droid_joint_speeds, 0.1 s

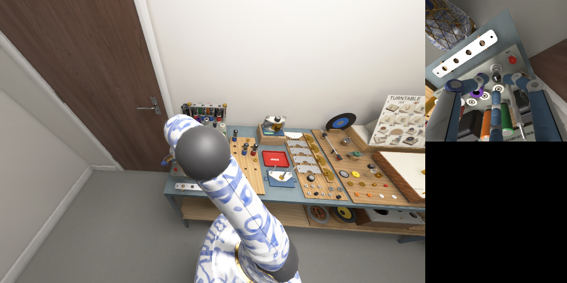R joints -63 33 -27 98 18 51 1, 417 331 997, 3 2 -100, 88 48 3, 30, tips 0 -23 147, 20 11 146, -20 12 147. Torso joints 590. Base. Head 3 48. Camera 19 155 1613, 67 4 -74, 5 -100 0

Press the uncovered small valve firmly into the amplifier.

[0.00, 0.00, 0.00, 0.00, 0.00, 0.00, 0.00, 0.79, 0.000, 0.000, 0.000, 0.000, 0.000, 0.000, 0.000, 0.000, 0.000, 0.000, 0.000, 0.000, 0.00, 0.00, 0.00]
